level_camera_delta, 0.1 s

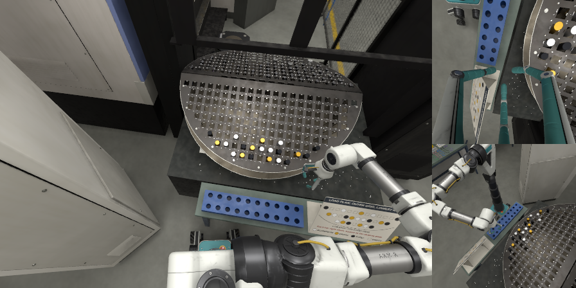R 458 997 337, 0 100 2, 42 -1 91, 43, tips 0 -28 199, 24 14 200, -24 14 199. Base. Camera 1363, -1 88 48, 100 1 0

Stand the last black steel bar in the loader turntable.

R502499497499499500501t500500500i500500500m499501500 B500500500
